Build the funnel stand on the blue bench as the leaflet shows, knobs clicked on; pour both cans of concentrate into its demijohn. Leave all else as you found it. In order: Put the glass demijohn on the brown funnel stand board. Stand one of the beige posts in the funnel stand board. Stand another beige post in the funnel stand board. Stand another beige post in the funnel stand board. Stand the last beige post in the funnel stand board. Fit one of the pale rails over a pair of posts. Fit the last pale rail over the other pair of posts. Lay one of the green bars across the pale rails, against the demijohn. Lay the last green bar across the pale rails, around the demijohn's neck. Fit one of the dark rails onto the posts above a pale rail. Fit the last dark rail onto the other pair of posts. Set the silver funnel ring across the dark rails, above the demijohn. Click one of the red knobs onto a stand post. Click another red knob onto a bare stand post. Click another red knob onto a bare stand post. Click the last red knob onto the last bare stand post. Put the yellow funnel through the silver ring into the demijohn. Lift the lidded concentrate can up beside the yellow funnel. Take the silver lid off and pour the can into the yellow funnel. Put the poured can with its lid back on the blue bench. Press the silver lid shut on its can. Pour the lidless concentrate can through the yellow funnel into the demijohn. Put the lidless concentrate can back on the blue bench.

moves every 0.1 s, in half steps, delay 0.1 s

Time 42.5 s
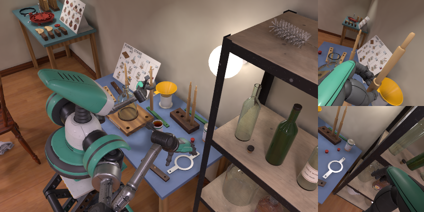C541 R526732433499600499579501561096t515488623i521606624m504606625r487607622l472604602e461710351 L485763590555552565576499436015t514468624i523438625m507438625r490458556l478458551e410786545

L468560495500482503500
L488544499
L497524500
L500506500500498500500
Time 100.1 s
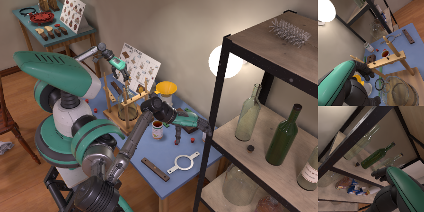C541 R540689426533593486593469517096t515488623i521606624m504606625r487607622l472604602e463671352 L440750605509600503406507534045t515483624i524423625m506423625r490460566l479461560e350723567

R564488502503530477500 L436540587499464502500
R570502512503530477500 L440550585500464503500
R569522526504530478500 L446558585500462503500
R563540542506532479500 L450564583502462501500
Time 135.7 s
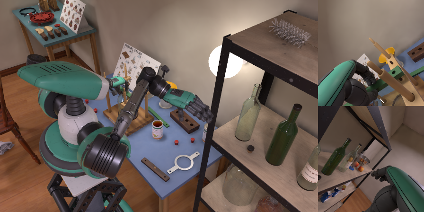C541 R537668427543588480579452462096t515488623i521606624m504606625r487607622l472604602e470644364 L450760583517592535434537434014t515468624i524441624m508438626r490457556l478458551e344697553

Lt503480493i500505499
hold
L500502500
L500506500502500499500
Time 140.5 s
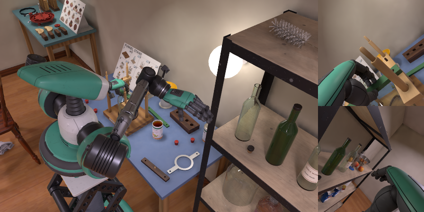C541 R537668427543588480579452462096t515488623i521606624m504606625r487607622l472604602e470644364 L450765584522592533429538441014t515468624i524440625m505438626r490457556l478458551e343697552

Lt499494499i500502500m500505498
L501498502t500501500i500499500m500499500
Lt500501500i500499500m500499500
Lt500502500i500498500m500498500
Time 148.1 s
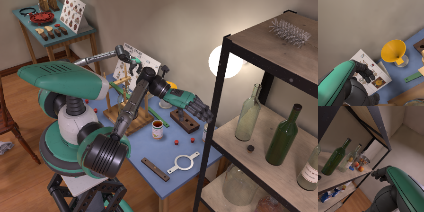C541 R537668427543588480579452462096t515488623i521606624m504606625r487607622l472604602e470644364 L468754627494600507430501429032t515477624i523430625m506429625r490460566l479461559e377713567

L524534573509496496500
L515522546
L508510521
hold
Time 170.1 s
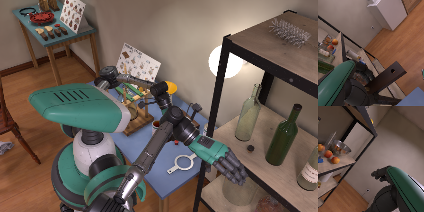C541 R552668375539588473571452449096t515488623i521606624m504606625r487607622l472604602e474644325 L518729468510599502448504585027t515474624i523431625m506431625r490457556l478458551e440703540

B506542510
B507549512
B508554513
B509559514
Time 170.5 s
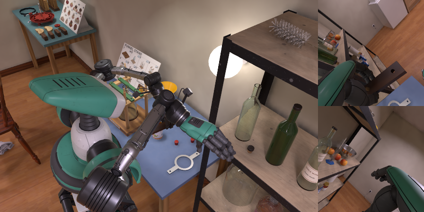C541 R547668395540588474573452451096t515488623i521606624m504606625r487607622l472604602e471644344 L510729487510599502446504584027t515474624i523431625m506431625r490457556l478458551e430703558

B509563515
B509566516
B510567516
B510569516
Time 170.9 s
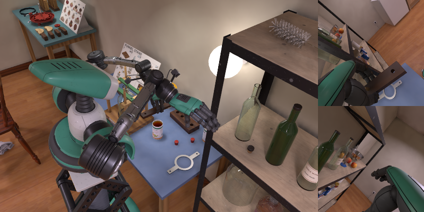C541 R539668425541588475575452454096t515488623i521606624m504606625r487607622l472604602e465644370 L498729516510599502442504581027t515474624i523431625m506431625r490457556l478458551e415703582

B510569516
B509567516
B510564515
B509562515
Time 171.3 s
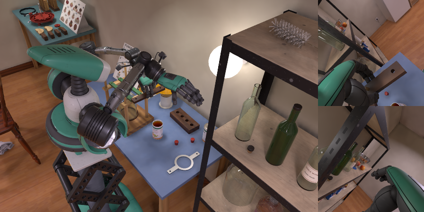C541 R528668459542588477577452458096t515488623i521606624m504606625r487607622l472604602e458644397 L483729547510599503438504578027t515474624i523431625m506431625r490457556l478458551e398703606

B509558514
B507552512
B507546511
B506540509
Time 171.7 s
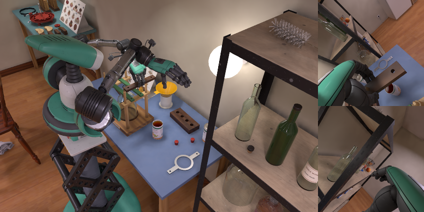C541 R519668482543588479578452460096t515488623i521606624m504606625r487607622l472604602e451644419 L471729569510599503435504576027t515474624i523431625m506431625r490457556l478458551e384703625

Lt501485496i500507499 B505532508
B504524506
B503516504
B501508501
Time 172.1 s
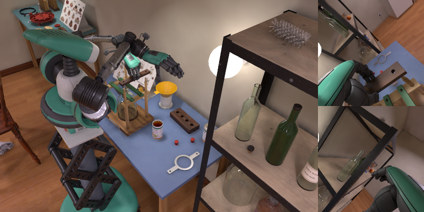C541 R515668492543588479579452462096t515488623i521606624m504606625r487607622l472604602e448644429 L466729578510599503434504575027t515474624i524431625m506431625r490457556l478458551e377703635

hold
hold
hold
hold
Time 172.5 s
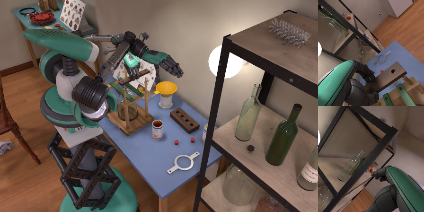C541 R516668491543588479579452461096t515488623i521606624m504606625r487607622l472604602e448644429 L466729577510599504434504575027t515474624i524431625m506431625r490457556l478458551e377703635

hold
hold
hold
hold
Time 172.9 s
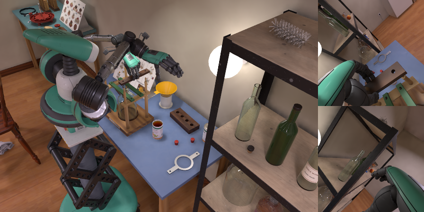C541 R515668492543588479579452461096t515488623i521606624m504606625r487607622l472604602e448644429 L466729577510599503434504575027t515474624i524431625m506431625r490457556l478458551e377703635

hold
hold
L500506497
L501514494500498500500
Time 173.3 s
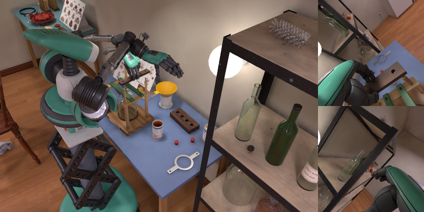C541 R515668491543588479579452461096t515488623i521606624m504606625r487607622l472604602e448644429 L466730577510599503434504575027t515474624i524431625m506431625r490457556l478458551e377703635

L501522494
L500524497
L499516498
L500506500
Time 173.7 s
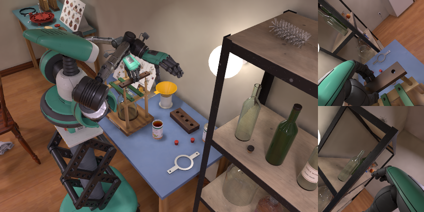C541 R516668491543588479579452461096t515488623i521606624m504606625r487607622l472604602e448644429 L466734576510599503434504575027t515474624i524431625m506431625r490457556l478458551e377705635

L500500500
Lt502485496
hold
L500502500498498501500
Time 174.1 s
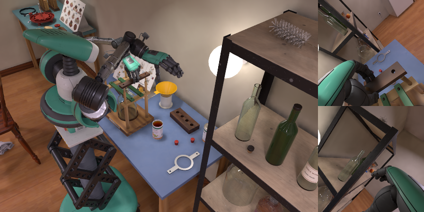C541 R516668491543588479579452461096t515488623i521606624m504606625r487607622l472604602e448644429 L466734576510599503434504575027t515474624i524431625m506431625r490457556l478458551e377705635

L502506499
L500510497498498501500
L500510497
L500510497498498501500
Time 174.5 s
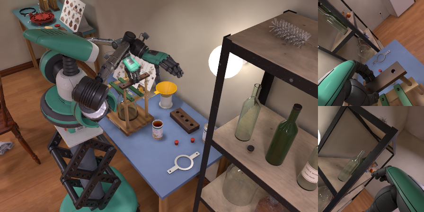C541 R516668491543588479579452461096t515488623i521606624m504606625r487607622l472604602e448644429 L467736576509600503433504574027t515474624i524431625m506431625r490457556l478458551e377706635

L499510498
L499510498
L500510500
L500510500
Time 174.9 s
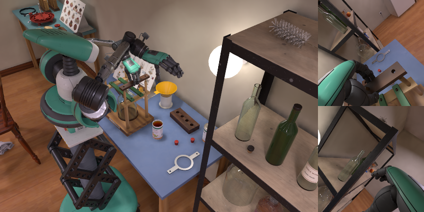C541 R516668491543588479579452461096t515488623i521606624m504606625r487607622l472604602e448644429 L467738576509600502432504573027t515474624i524431625m507431625r490457556l478458551e377707635

L500510500
L500510500
L500510500
L500510500
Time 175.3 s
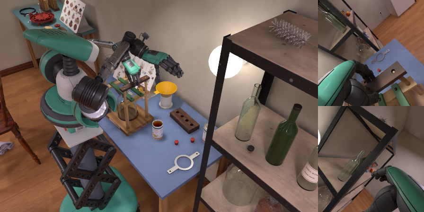C541 R516668491543588479579452461096t515488623i521606624m504606625r487607622l472604602e448644429 L467740576509600502432504573027t515474624i524431625m507431625r490457556l478458551e376708635

L499510498
L499510498
L500510500
L500510500
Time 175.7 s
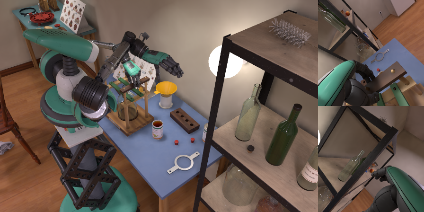C541 R516668491543588479579452461096t515488623i521606624m504606625r487607622l472604602e448644429 L467743576509600502432504573027t515474624i524431625m506431625r490457556l478458551e376709635

L500510500
L499508498
L500504500
hold
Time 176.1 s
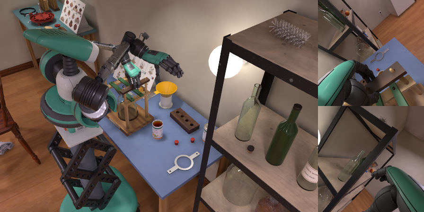C541 R515668491543588479579452461096t515488623i521606624m504606625r487607622l472604602e448644429 L467744576509600502432504573027t515474624i524431625m506431625r490457556l478458551e376709635

hold
hold
Lt501492498i500504499m500504499
L500500500t500501500i500501500m500501500
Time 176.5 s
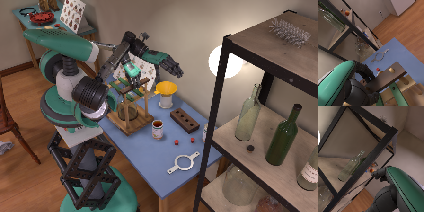C541 R515668491543588479579452461096t515488623i521606624m504606625r487607622l472604602e448644429 L467744576509600502432504573028t515474624i524431625m507431625r490457556l478458551e376709635

Li500499500m500499500
Lt500501500i500498500m500498500
Lt500501500i500497500m500497500
Lt500502500i500497500m500497500
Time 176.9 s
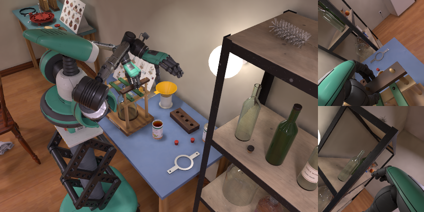C541 R516668491543588479579452461096t515488623i521606624m504606625r487607622l472604602e448644429 L467744576509600502432504573032t515476624i524429625m507429625r490457556l478458551e376709635

Lt500507500i500494500m500494500r500500503l501502502
Lt500507500r500501504l501503503
Lr500503504l500502505
Lr500501505
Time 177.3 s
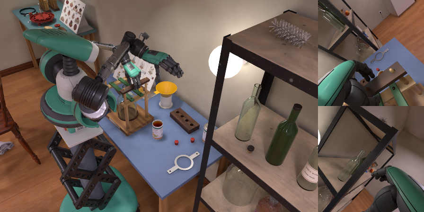C541 R515668491543588479579452461096t515488623i521606624m504606625r487607622l472604602e448644429 L467744576509600502432504573044t515483624i524423625m507423625r490459560l479461554e376709635

L497486500i500499500l501501503
L497464500r500500504l501500502
L489442505499498498500r500500502l501500502
L479430515499494498500r500500502e478468504
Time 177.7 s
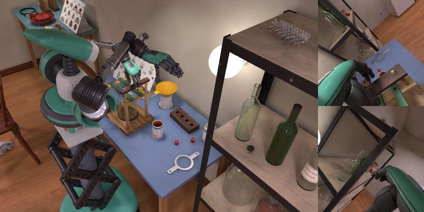C541 R516668491543588479579452461096t515488623i521606624m504606625r487607622l472604602e448644429 L465736576509600502432505573045t515483624i524423625m507423625r490459565l479461558e376707635

L460434534500488497500l500500501e448466503
L444450555500484497500l500500501
L430474574499482498500
L424498584497480500500
